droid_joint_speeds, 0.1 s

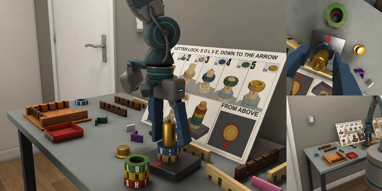R joints 1 48 101 0 31 -37, 586 -12 70, -1 0 -100, -59 80 0, 66. Torso joints 255. Base. Camera 421 -676 340, 18 95 -24, 98 -19 0

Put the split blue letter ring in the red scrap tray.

[0.02, 0.09, -0.04, 0.00, -0.04, -0.02, 0.33, 0.000, 0.000, 0.000, 0.00]
